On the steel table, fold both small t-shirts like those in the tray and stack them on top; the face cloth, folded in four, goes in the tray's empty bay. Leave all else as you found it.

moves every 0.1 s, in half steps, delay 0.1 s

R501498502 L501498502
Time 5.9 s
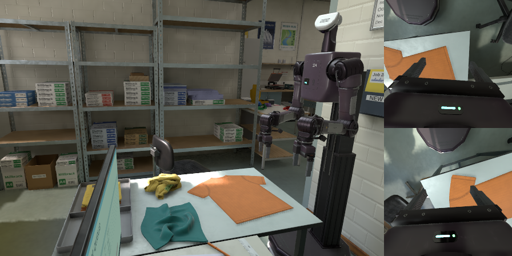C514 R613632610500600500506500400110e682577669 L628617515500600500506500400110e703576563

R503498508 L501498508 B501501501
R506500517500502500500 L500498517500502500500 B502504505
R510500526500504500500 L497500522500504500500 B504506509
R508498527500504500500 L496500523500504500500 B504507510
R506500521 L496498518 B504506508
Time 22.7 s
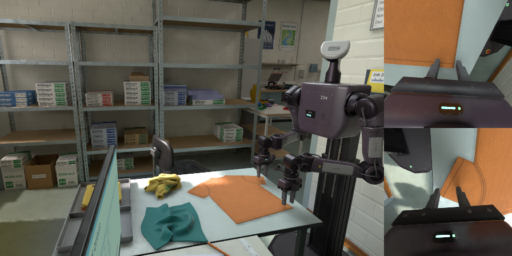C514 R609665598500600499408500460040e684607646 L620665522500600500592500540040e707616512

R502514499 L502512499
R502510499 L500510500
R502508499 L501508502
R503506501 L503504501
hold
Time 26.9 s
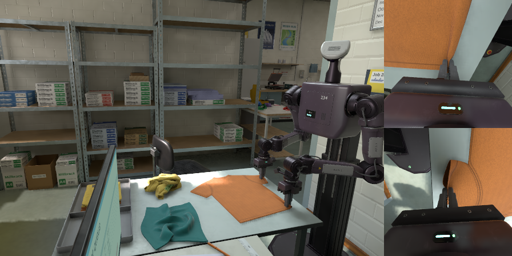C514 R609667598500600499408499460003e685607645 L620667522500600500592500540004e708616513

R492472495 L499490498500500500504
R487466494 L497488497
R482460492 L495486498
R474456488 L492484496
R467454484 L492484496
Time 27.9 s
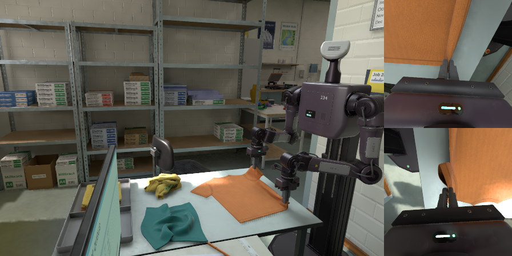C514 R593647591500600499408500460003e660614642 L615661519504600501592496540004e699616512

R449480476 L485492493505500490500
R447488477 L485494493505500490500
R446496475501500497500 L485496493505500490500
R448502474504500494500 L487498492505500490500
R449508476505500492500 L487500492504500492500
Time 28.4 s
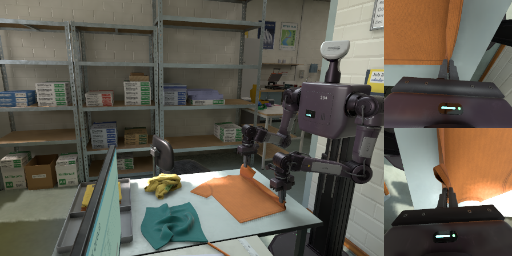C514 R578643585502600500408502460003e645615631 L610659517514599506591485540004e690616514

R451514477505500490500 L487502492504500492500
R453520477505500490500 L487504492505500490500
R454528478505500490500 L487506494505500490500
R457534481504500488500 L487508494505500490500
R463538481506500487500 L490510495505500490500
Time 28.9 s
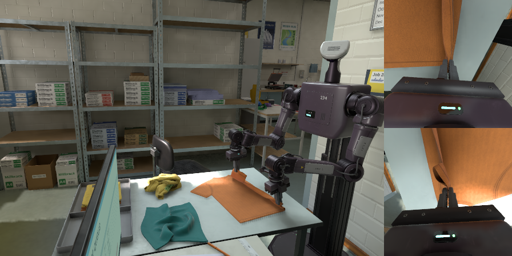C514 R564650579513599506409514460003e631613619 L605661515523597510589474539004e681614515

R469540484507500489500 L492510495504500492500
R472540487505500490500 L492510496504500492500
R480536490503500490500 L495510498504500492500
R487530492504500492500 L497508499502500495500
R492524495502500495500 L499506498502500495500
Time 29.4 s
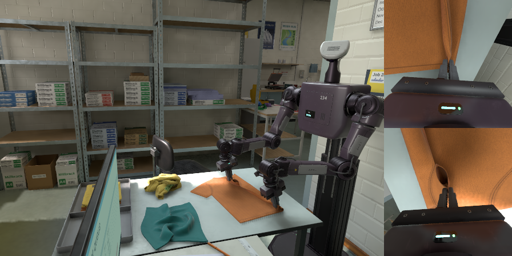C514 R555661575525596510412527462003e622608609 L603664514532594514586466538004e675613516

R493520498503500497500 L502506499
R496514499501500497500 L502504499501500497500
R499506498
R502502499500500500500 L500500500
hold
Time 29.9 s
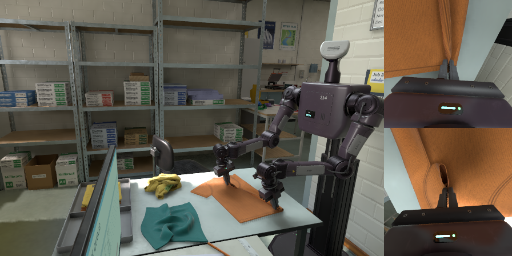C514 R554665574528595512413530462003e619606607 L602665514534593515585463537004e673612516

hold
R503498501500500500531 L502498499500500500530
hold
hold
hold
hold
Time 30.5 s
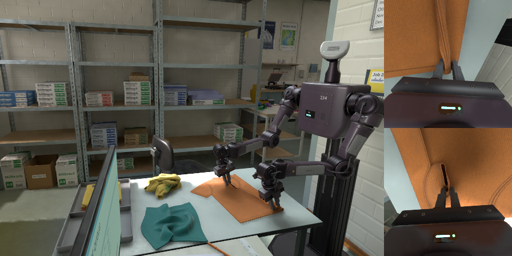C514 R554665574528595512413530462018e619606607 L602665514534593515585463537028e673612516

hold
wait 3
R499498498 L502500499
R497498499 L499500498499500503500
R495498498499500503500 L495500498
R492498496498500505500 L492500496498500505500
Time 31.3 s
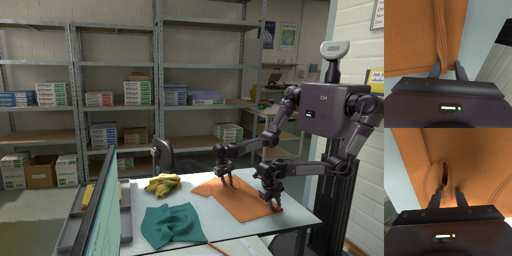C514 R553665574528595512413530462034e619606606 L602665514533593514585464537033e673612516

R489498493498500507500 L487498494496500508500
R484496491498500507500 L484498491496500508500
R481496490496500508500 L481496490497500510500
R477496489495500508500 L479496489495500510500
R474496488495500510500 L474496488494500513500
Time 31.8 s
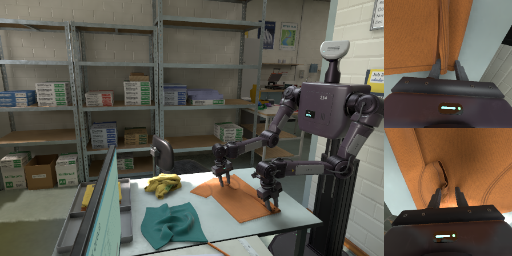C514 R549665572522597510411524461034e618605605 L598665512527595512588470538034e672612516

R472494487496500512500 L472496487494500513500
R470492487496500512500 L469492486494500513500
R469490484495500510500 L466490483495500515500
R466484483493500511500 L459486481493500515500
R461478480492500513500 L454480478491500516500
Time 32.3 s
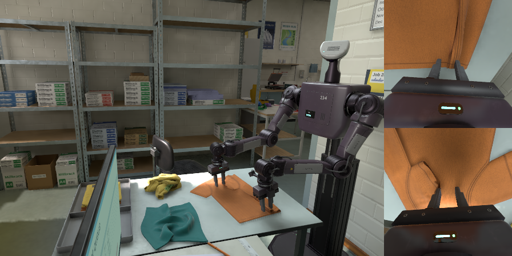C514 R539663568512599505409513461034e615602602 L588663508514599506591485539034e669610515

R460476478495500515500 L451474475492500518500
R460476478495500515500 L449476476493500517500
R461484480495500510500 L449484476496500512500
R463492481498500505500 L453494477496500508500
R466496483 L456498480
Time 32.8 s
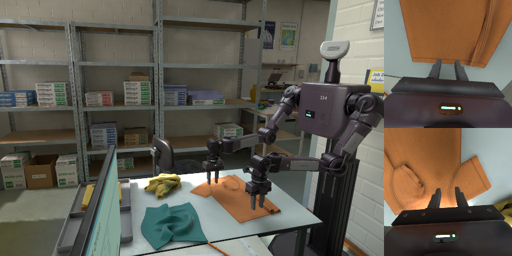C514 R528659562501600500408501460034e609596598 L573658501501600500592499540034e661606514

R471498485 L463498481
R477496489 L471496485
R485496493 L479496489
R492496495499500503500 L487498492
R497496497 L494498496
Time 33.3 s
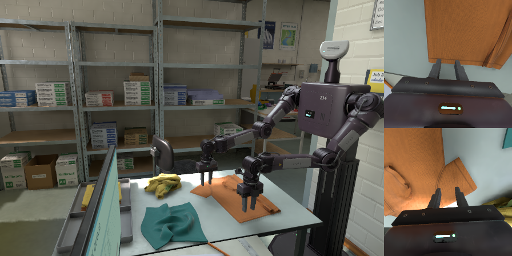C514 R520659559501600500408500460034e602588594 L564658497500600500592500540034e653601513

L499498498
hold
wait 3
R505496502
R506496504
hold
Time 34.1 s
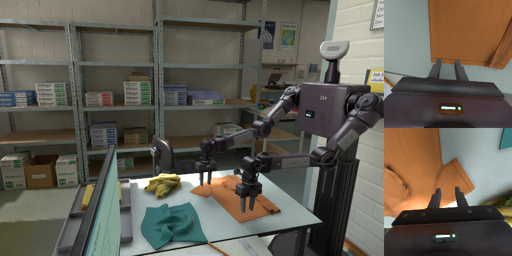C514 R519658558500600499408499460034e602587594 L563658496500600500592500540034e652600513

hold
hold
R504496505 L499498504 B500500501
R504496516500502500500 L495498510500502500500 B500500505
R501498527500504500500 L490498519500504500500 B500500510
R500498534500506500500 L488498526500506500500 B500500515
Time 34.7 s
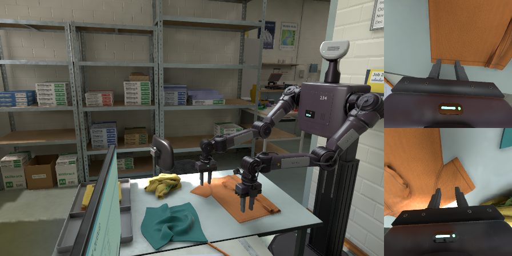C514 R520658559500600499408500460034e602588594 L563658497500600500592500540034e652600513

R500498540500506500500 L485498529500508500500 B500500517
R500498540500506500500 L485496529500506500500 B500500517
R500496534500506500500 L488496526501506502500 B500500514
R501496525500504500500 L492498518 B500500511
R502498516 L495498510500502500500 B500500506
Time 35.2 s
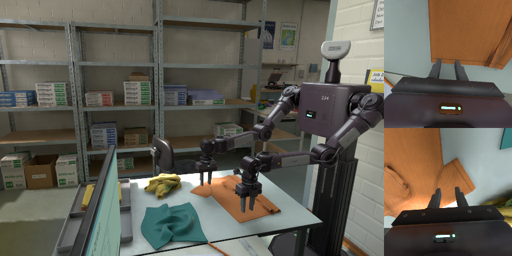C514 R520658558500600499408500460034e603593594 L563658496500600500592500540034e652596514

hold
hold
hold
hold
R504496501 L504496501
Re495502498 Le493502498
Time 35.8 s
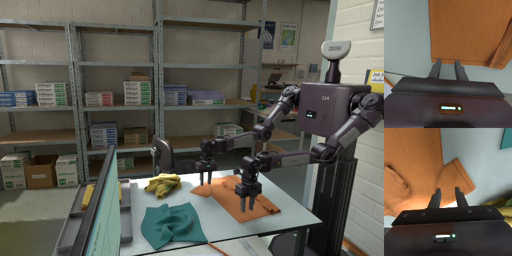C514 R520658559500600499409500459034e603593594 L563658497500600500592500540034e652596514

Re495512498 Le494512496
R503496501e494522500 Le494522496
Re494526500 L502496499e494526496
Re494530500 L502496499e494528494
Re494528500 Le494528494
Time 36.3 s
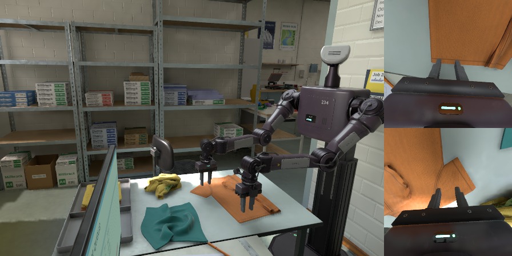C514 R520658559500600499409499460034e603601595 L563658497500600500592500540034e652603513

Re491526499 Le494528494
Re491522499 Le492522496
R503498501e493516498 L504500501e492516496
R503500501e492508496 Le493508498
hold
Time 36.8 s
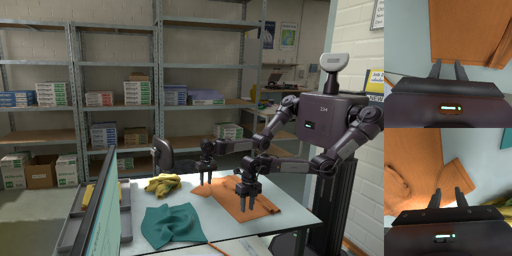C514 R520658559500600499409500459034e603608595 L563658497500600500592500540034e652610512

L502498499
hold
hold
R501500496500496500497 L499500498
R498500490500492500500 L494500496
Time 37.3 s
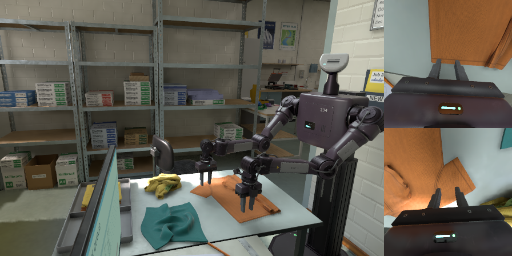C514 R520658559500600499409500459034e602608595 L563658497500600500592500540034e651610512

R493502481500488500500 L488502491
R489504474500482500500 L483506489
R485506471500476500500 L481508490
R487508469501472502500 L481510490
R490508472501472502500 L483510489
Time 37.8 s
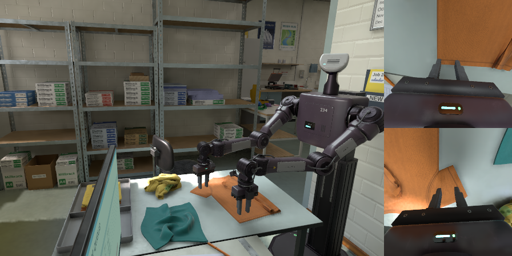C514 R516660552501600500417500444031e599602591 L558660494500600500592500540034e647606512

R493510479500472500500 L487510492
R496510489500472500500 L492512495
R500510494501476502500 L497512497
R504512499499486503500 L502512499
R505514502 L504514501
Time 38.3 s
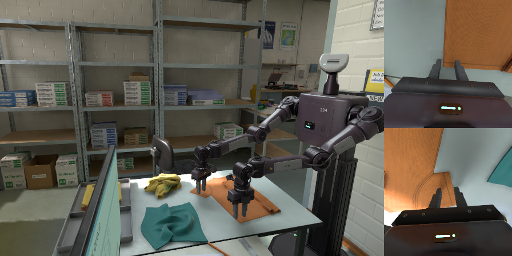C514 R513665548500600500434500425031e594594588 L554664493500600500592500540034e642600512

R505514502500500500500 L506516500
R505512502 L504512499
R507506502 L504508499
R508502504 L504504501
hold
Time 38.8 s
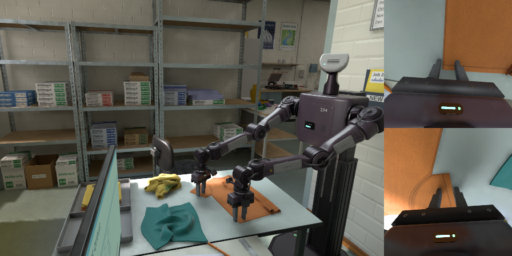C514 R513668548500600500434500425031e592589587 L554668492500600500592500540034e642599512

R508502504
hold
hold
R508502504500500500497 L504502501500500500497
hold
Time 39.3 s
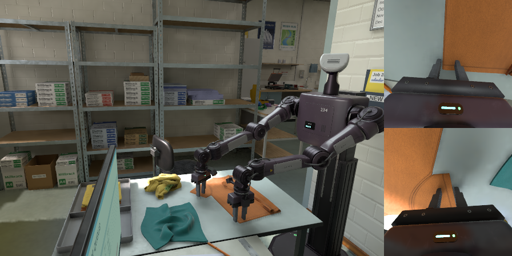C514 R513668548500600500434500425031e591588587 L554668492500600500592500540034e641599512

hold
L504502501500500500497
hold
R508502504498500501497 L504502501501500502497
hold
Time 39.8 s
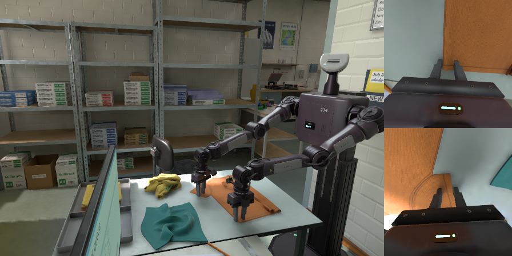C514 R513668548500600500434500425026e591587587 L554668493500600500592500540026e641598511

R508502504500500500497 L506502500500500500497
hold
R508502504500500500497 L504502499500500500497
hold
R508502504500500500497 L504502499500500500497
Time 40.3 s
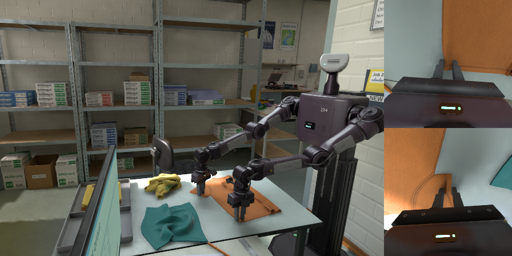C514 R513668548500600500434500425020e591588587 L554668493500600500592500540020e641599511

hold
R508502504501502502497 L504502501500500500497
hold
R508502504498500501497 L504502501500500500497
hold
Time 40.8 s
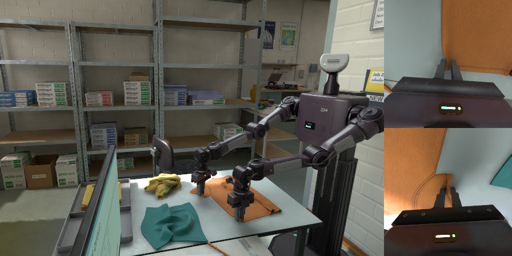C514 R513668548500600501434500425012e591588587 L554668492500600500592499540012e641598511

R508502504500500500497 L506502500500500500497
hold
R508502504500500500497 L504502501500500500497
hold
hold
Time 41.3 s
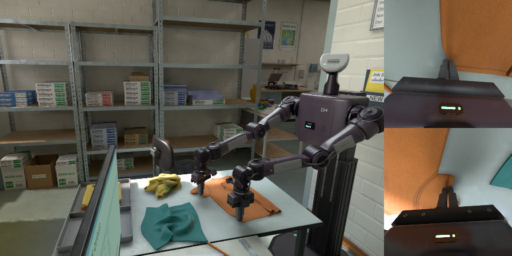C514 R513668548500600500434500425004e591588587 L554667492500600500592500540004e641598511

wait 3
R510500503 L506502500499500503500
R510496503499502503500 L506500500
R510488505499504504500 L509496501499500503500
R513482508498506505500 L509492501498500505500
R517472507496508508500 L511488500496500506500
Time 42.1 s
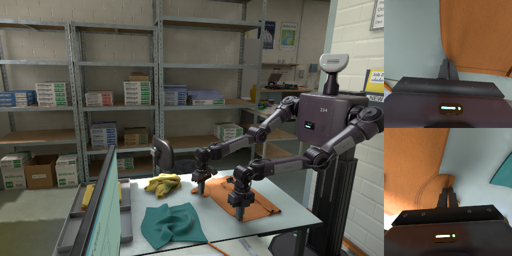C514 R514666548498600499432498427004e596598589 L554667493497600499592503540004e644602512

R520468508496512508500 L511482502496500508500
R525462510497514510500 L512480504497500510500
R527460511495516510500 L515478505495500510500
R533458514494516513500 L517478507494500513500
R536456517494518513500 L519478506494500513500
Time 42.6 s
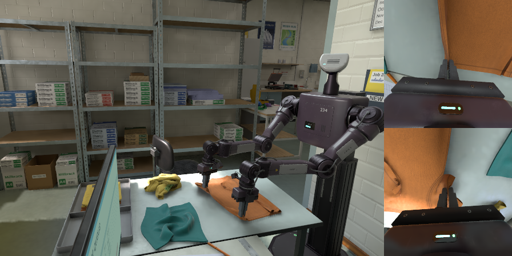C514 R520655551487599495423487437004e607612595 L557662494488599495591513539003e652612513

R543460519496518512500 L522480509494500513500
R543464519496518512500 L522482509494500513500
R545470520494518513500 L522484509494498513500
R548476521494518513500 L522486509494498513500
R551482522494518513500 L525490510494500513500
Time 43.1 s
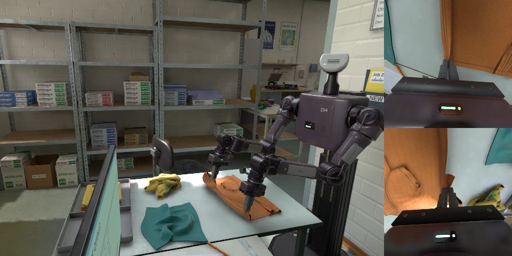C514 R532646556474596493416474452004e616622608 L563657496476596489588527539003e664620512

R551486522494518513500 L525492510494502513500
R551494522494518513500 L525496510494500513500
R551500522494518513500 L526498512494500513500
R549506523494518513500 L525500510494500513500
R548510521494518513500 L522504509494500513500e544516497
